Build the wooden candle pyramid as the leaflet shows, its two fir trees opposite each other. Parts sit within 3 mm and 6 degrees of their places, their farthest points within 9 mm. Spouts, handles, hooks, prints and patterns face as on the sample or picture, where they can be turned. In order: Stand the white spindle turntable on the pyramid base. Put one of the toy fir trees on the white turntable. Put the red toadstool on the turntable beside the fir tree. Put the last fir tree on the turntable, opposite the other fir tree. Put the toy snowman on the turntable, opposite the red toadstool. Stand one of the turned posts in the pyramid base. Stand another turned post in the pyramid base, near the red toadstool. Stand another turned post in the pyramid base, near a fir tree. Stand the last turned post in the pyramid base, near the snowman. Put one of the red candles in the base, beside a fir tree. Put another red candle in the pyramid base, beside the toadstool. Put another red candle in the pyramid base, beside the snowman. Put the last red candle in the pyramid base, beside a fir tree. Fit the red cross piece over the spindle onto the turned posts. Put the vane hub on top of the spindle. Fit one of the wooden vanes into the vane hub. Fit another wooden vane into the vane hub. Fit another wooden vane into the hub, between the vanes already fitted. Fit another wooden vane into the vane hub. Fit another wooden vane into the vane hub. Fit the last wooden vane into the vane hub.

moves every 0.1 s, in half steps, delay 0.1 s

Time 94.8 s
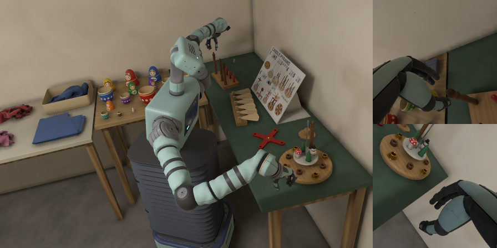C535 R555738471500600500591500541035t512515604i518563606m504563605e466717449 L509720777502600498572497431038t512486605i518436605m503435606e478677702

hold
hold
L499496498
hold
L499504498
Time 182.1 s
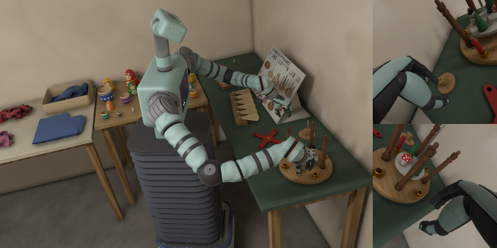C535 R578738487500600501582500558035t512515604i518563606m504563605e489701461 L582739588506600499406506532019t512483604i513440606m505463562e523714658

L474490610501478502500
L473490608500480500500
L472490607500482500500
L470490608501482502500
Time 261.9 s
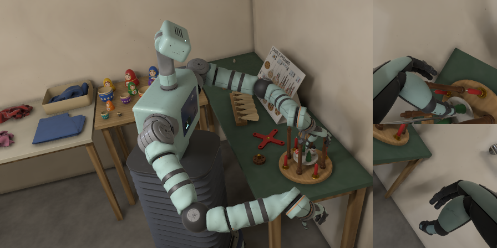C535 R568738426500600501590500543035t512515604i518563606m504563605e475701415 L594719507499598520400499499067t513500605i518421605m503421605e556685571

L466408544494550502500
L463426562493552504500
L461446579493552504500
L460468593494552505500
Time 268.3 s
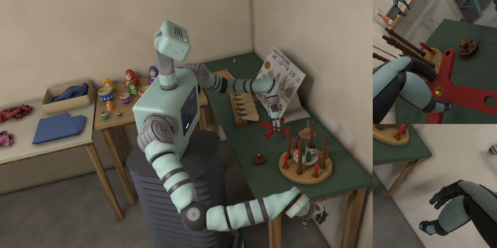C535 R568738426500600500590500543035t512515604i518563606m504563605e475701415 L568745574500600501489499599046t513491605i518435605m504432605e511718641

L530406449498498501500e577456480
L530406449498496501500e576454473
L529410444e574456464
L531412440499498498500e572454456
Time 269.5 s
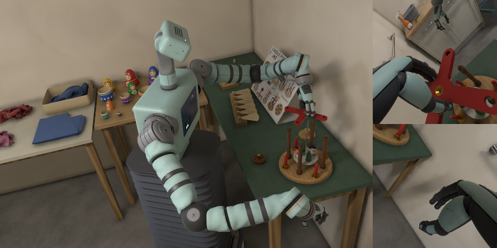C535 R568739426500600500590500543035t512515604i518563606m504563605e475701415 L591702531499600501483499598046t513491605i518435605m504432605e553691610

L504514489
L499504498
L497500503
hold
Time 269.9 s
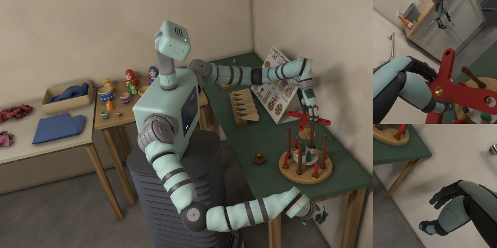C535 R568738426500600500590500543035t512515604i518563606m504563605e475701415 L592705528499600500483500598046t513491605i518435605m504432605e554693606

hold
L498498501500496500500
L498500501499494498500
L497500503499492498500
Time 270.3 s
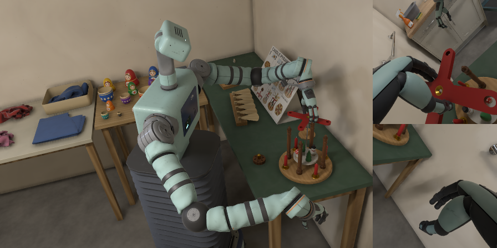C535 R568738426500600501590500543035t512515604i518563606m504563605e475701415 L592705528500600500480500598046t513491605i518435605m504432605e554693606

L497500503t502479497
L497502503500496500500
L498504501
L498510501
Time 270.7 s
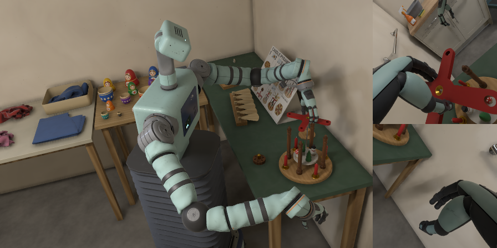C535 R568738426500600500590500543035t512515604i518563606m504563605e475701415 L592706528500600500477500597046t513492605i518435605m504432605e553694607

L498516501
L497524503
L497532503
L497534500
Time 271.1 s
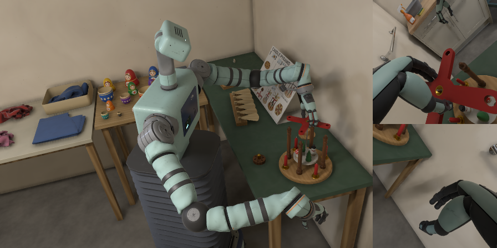C535 R568738426500600500590500543035t512515604i518563606m504563605e475701415 L592712529500600500477500597046t513492605i518435605m504432605e552697607

L497534500
L497528503
L497520503
L498512501
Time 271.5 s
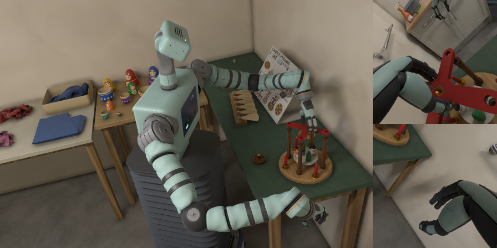C535 R568738426500600500590500543035t512515604i518563606m504563605e475701415 L592718529500600500477500597046t513492605i518435605m504432605e550701607

L498506501
L498506501
L498508501
hold
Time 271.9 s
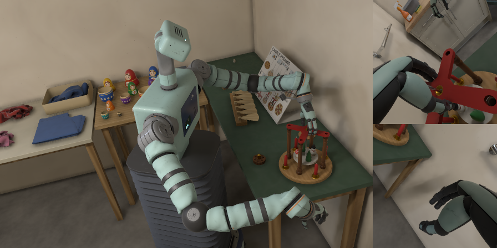C535 R568738426500600500590500543035t512515604i518563606m504563605e475701415 L592721528500600500477500597046t513492605i518435605m504432605e549703607

L497502503
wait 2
L498508501t502475495i500516497m499509498
L498514501t502470493i500519496m499511497e494516492
L498514501
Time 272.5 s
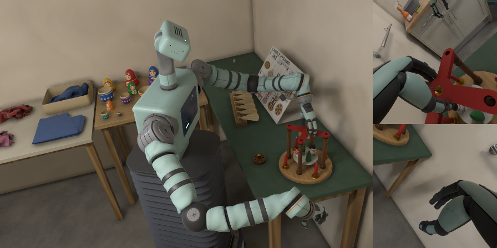C535 R568738426500600501590500543035t512515604i518563606m504563605e475701415 L592722528500600500477500597045t513491605i518435605m504432605e548704607

L498510501t502469493
L497504503m499510498
L498498501t501476496i500514497m499508499
L498496501t500492500i500505500m500503500
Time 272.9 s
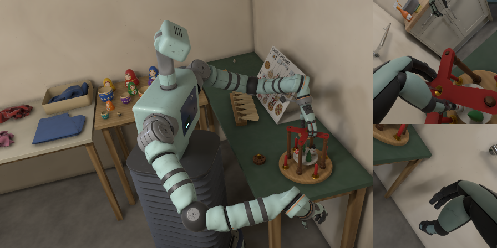C535 R568738426500600500590500543035t512515604i518563606m504563605e475701415 L592723528500600499477501597045t513491605i517435605m504432605e548705607

Lt500501500i500499500m500500499
Lt500501500i500499500m500499500
Lt500501500i500498500m500498500
Lt500502500i500498500m500498500
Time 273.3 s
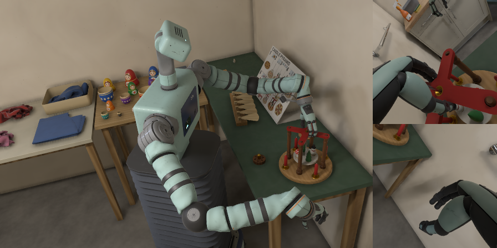C535 R568738426500600500590500543035t512515604i518563606m504563605e475701415 L592723528500600500477500597050t513494605i517433605m504430605e548705607

L498496501m500498500
L498490501
L498482501t500497500i501503500m500502501
L496478501t500491500i501505500m500508501
L497478503t500489500m500511500
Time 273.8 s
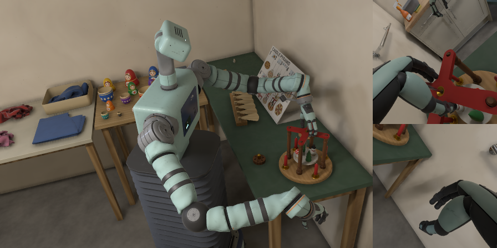C535 R568738426500600500590500543035t512515604i518563606m504563605e475701415 L592721528500600500477500597050t513494605i517433605m504430605e549703607

L498484501t500489500i500505500m500505500
Lt500496500i500505500m499505500
L498502501t500496500
L498510501t500497499
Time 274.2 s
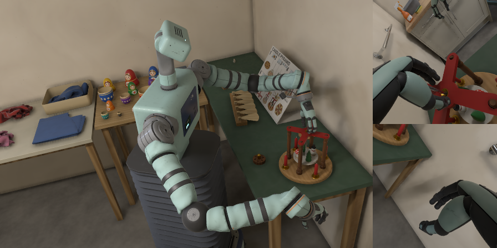C535 R568738426500600500590500543035t512515604i518563606m504563605e475701415 L592719528500600500477500597032t513484605i518439605m503439605e549702607

L498516501t500488498i500507499m500505499
L497518503t500498500i500501500m500501500
L497518503t500501500i500499500m500499500
L498520501t500504501i500497501
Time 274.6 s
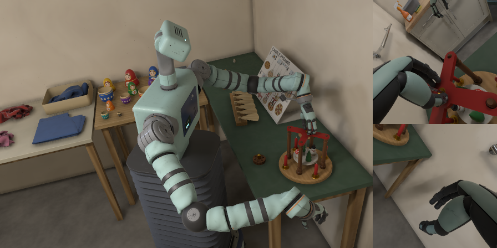C535 R568738426500600500590500543035t512515604i518563606m504563605e475701415 L592722528500600499477501597022t513477604i518443605m503442605e549704607

L500522503t500505501i500496501m501497501
Lt500506501
Li500495501
Lt500507502
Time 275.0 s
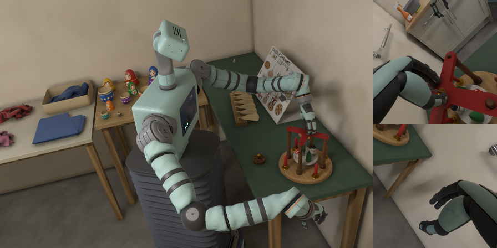C535 R567738426500600501590500543035t512515604i518563606m504563605e476701415 L592722528501600499477501597023t513478604i517443605m504441605e549704607

Lt500508502i501494501m500497501
L497522503i501493501
L496522501t500509502i501493501
L494522499t501510502i500493501
L494522499t501510502
Lt502511501
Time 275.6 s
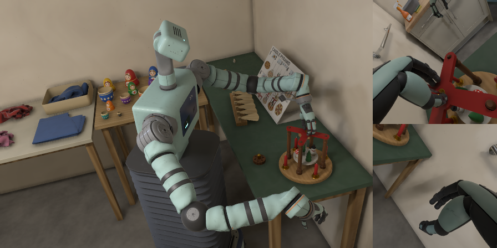C535 R567738426500600500590500543035t512515604i518563606m504563605e476701415 L591722528501600500477500597026t511479604i518441605m504440605e549703606

L496522501i500494501
Lt504511501m499498501
Lt505510502i501494502
Lt504506501i501495501
Lt503498500i500501500m500501500
Lt503492499i500504499m500503499
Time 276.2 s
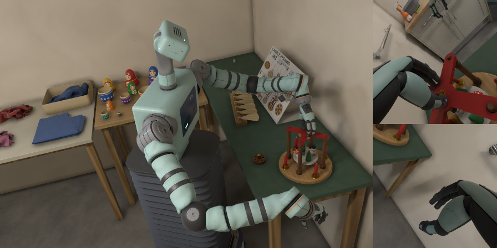C535 R567738426500600500590500543035t512515604i518563606m504563605e475701415 L591722528501600499477501597027t510480604i517441605m503440605e549704607

L498516504t503493499
L498510504
L497504503
L497494503t502498500i500502500m500499500
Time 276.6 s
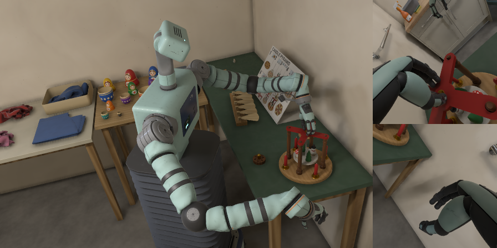C535 R568738426500600501590500543035t512515604i518563606m504563605e475701415 L591722528500600500477500597020t512475603i517443604m503443604e549704607

L497478503t501502501i500501501m500499501
L497458503t500507501i500497501m500497501
L497432503
L498414501t500505501i500496500m500498500e522454492
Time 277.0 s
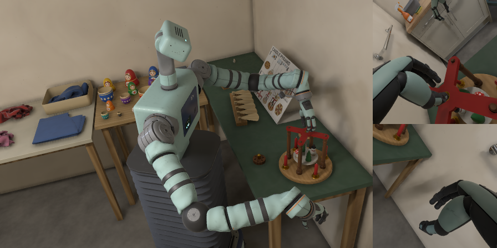C535 R568738426500600500590500543035t512515604i518563606m504563605e475701415 L591716528500600500477500597024t513478604i517442605m503441605e550701607

L498420501t500509501i500492500m500493500
L496436501t500513500i500487500m500488500
L478462508500504500500t500517500i500484500m500484500
L456486513498510501500t500518500i500483500m500482500
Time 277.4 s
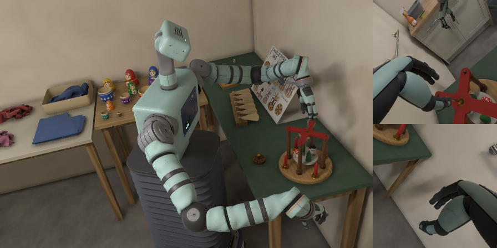C535 R568738426500600501590500543035t512515604i518563606m504563605e475701415 L589700528500600500478500598050t513491605i518429606m503430605e554690608

L433514517498514501500t500516499i500484499m500483500
L414536519500518500500t500512499e476538533
L413556520501518502500e467552532
L419572518501518502500i500498500
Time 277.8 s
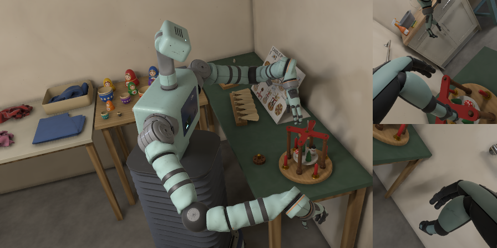C535 R568738426500600500590500543035t512515604i518563606m504563605e475701415 L573707532501600500490500599081t513509604i518414605m503413605e549697615

L427582519501518502500
L433586522500516503500
L438586528500514503500e439566530
L442588533500514500500
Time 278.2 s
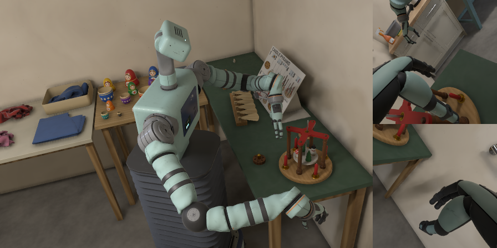C535 R568738426500600501590500543035t512515604i518563606m504563605e475701415 L558726537500600500502500600081t513509604i518412605m503413605e537711623

L446588535500516500500
L450588537501514502500
L456588534501512502500e427546522
L463582528500510500500e431542513
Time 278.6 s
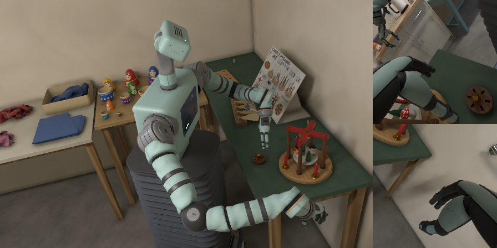C535 R568738426500600500590500543035t512515604i518563606m504563605e475701415 L548744543499600500511500599081t513509604i518413605m503413605e525719628

L476562518e450530505
L486542509
L494520502
L498504501
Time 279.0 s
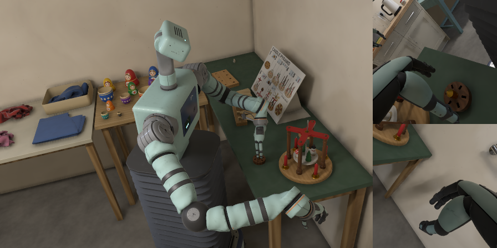C535 R568738426500600500590500543035t512515604i518563606m504563605e475701415 L544757547499600500514500599081t513509604i518413605m503413605e513727630

hold
hold
L497510500
L496526501
L497542503
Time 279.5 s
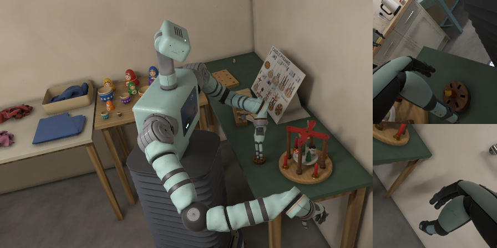C535 R568738426500600500590500543035t512515604i518563606m504563605e475701415 L544759547499600500514500599081t513509604i518413605m503413605e511728630

L498550501t500495501i500503501m500503500
L498544501t500494501i500505501m500505500
L497530500i500504500e484514487
L498516501t500499500i500501500m501500500e490510491
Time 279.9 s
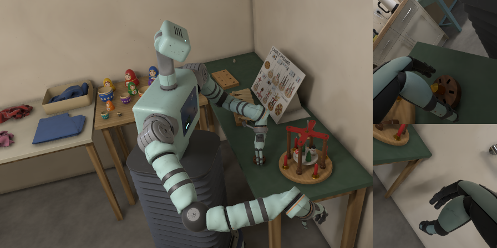C535 R568738426500600500590500543035t512515604i518563606m504563605e475701415 L544769547499600500514500599076t513504605i518417606m503416605e507731628

Lt500493501i500501501m500502500
Lt499500500i500501500m500501500
Lt500499500m500503500
Lt500498499i500502499m500505500
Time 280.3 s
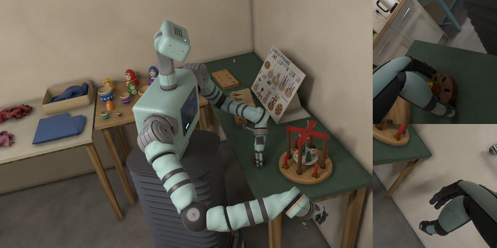C535 R568738426500600500590500543035t512515604i518563606m504563605e475701415 L544770547499600500514500599071t513501605i517418606m503418605e506732627

Li500502499m500505500
Lt500497500i500504500m500505500
Lt500495500i500505500m500505500
Lt500495500i500505500m500505500
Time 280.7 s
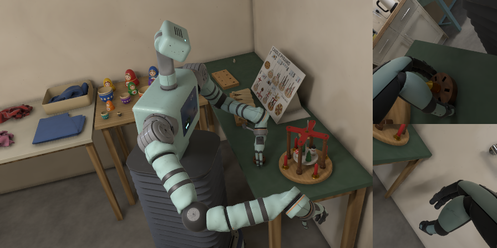C535 R568738426500600500590500543035t512515604i518563606m504563605e475701415 L544770547499600500514500599063t513499605i517422605m503423605e506732627

Li500504500m500505500
Lt500496500i500505500m500505500
Lt500501500i500505500m500499500
Li500505500m500499500
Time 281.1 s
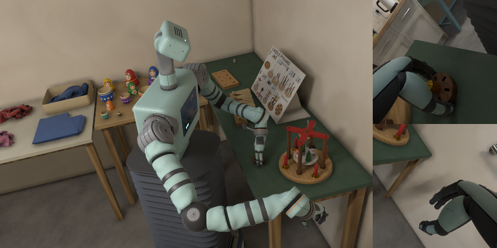C535 R568738426500600500590500543035t512515604i518563606m504563605e475701415 L544770547499600500514500599056t513496604i517428605m503427605e506732627

Lt500487500i500506500m500504500
Lt501472497i500514499m500509499
Lt503462492i500521497m500513498
hold
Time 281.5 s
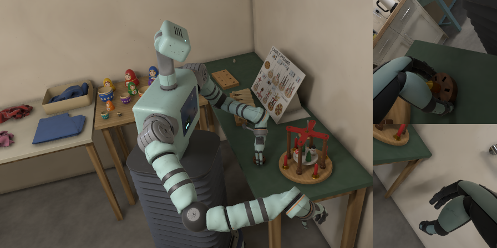C535 R568738426500600500590500543035t512515604i518563606m504563605e475701415 L544770547499600500514500599052t513493605i518429605m503428605e506732627

Li499523496m501513497
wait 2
L498480501
L500460500
L507436496500496500500
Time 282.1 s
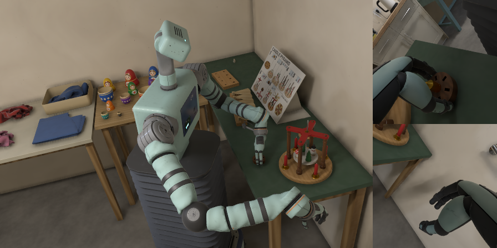C535 R568738426500600500590500543035t512515604i518563606m504563605e475701415 L544768547500600500514500599052t513493605i518429605m503429605e508730628

L515414493500492500500e547472503
L522402489500490500500e557466500
L528396487500486500500e566460498
L531396487500486500500e570454494
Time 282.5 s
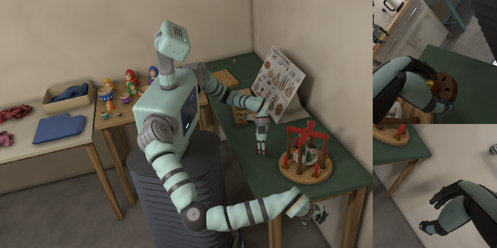C535 R568738426500600500590500543035t512515604i518563606m504563605e475701415 L548749545500600500508500600052t513493605i518429605m503429605e520723629

L535398486500486500500e570448491
L540400485498484501500e569442487
L543402483498484501500e566440482
L547404482500484500500e563438476
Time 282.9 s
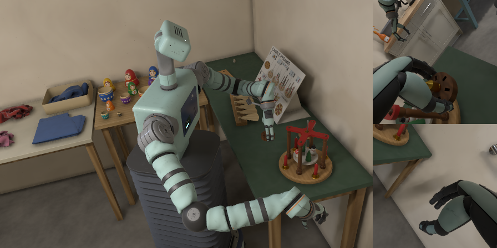C535 R568738426500600500590500543035t512515604i518563606m504563605e475701415 L555730542500600500497500600052t513493605i518429605m503429605e532714627

L551406481500484500500e559436474
L557410481500482500500e553438469
L563414479499480498500
L569420477499478498500
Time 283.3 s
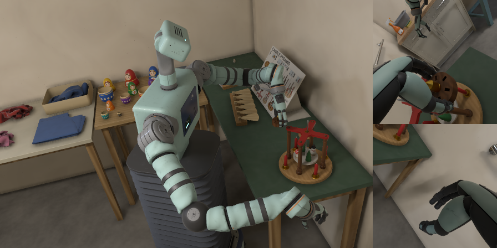C535 R568738426500600500590500543035t512515604i518563606m504563605e475701415 L567710538499600500485499599052t513493605i518429605m503429605e545699622

L573428476499476498500
L575440477499478498500
L573456478499484498500
L556482482e517492458
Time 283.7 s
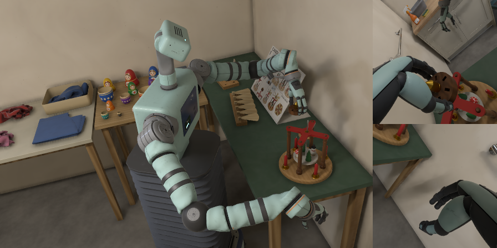C535 R568738426500600500590500543035t512515604i518563606m504563605e475701415 L585693532499600500467500594052t513493605i518429605m503429605e555685611

L535502489
L515506496
hold
L497500503
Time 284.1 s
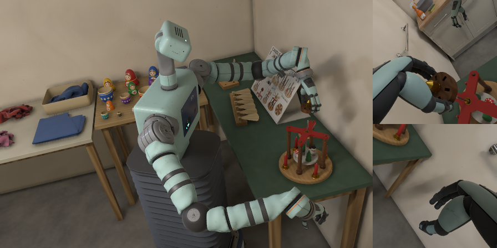C535 R568738426500600500590500543035t512515604i518563606m504563605e475701415 L592693529499600499466500594052t513493605i518429605m503429605e556685607

hold
hold
hold
L501516502501498502500
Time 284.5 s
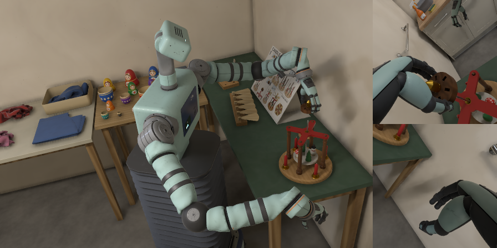C535 R568738426500600500590500543035t512515604i518563606m504563605e475701415 L592693529499600499466500594052t513493605i518429605m503429605e556686607

L501536502500496503500
L501544502
L500542503
L498532501
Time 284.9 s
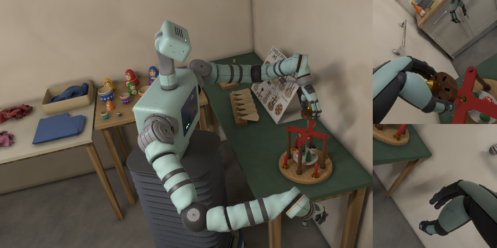C535 R568738426500600500590500543035t512515604i518563606m504563605e475701415 L593702529498600499464500593052t513493605i518429605m503429605e554691608

L497520503
L496510501
L497504500
L498504501
